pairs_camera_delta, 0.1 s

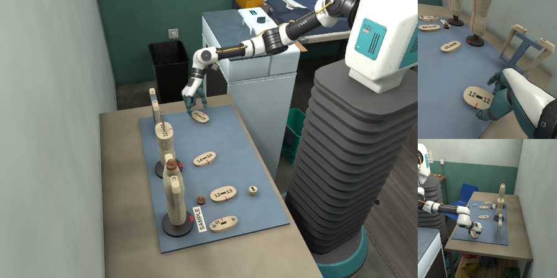R -50 -129 1503, 24 86 46, -72 47 -51, 46, tips 15 5 124, 15 89 125, 6 43 74, -10 40 66, -21 39 59. Base. Camera 979, 0 -73 -68

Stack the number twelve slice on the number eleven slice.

position x=+3 y=+13 z=+8 rotation rx=+0.0 ry=+0.0 rz=+0.0 grip=-1 thumb thumb_x=+0 thumb_y=+2 thumb_z=+0 index index_x=+0 index_y=-2 index_z=+0 middle middle_x=+0 middle_y=+0 middle_z=+0 ring ring_x=+0 ring_y=+0 ring_z=+0 little little_x=+0 little_y=+0 little_z=+0 | base forward=+0 left=+0 turn_left=+0.0
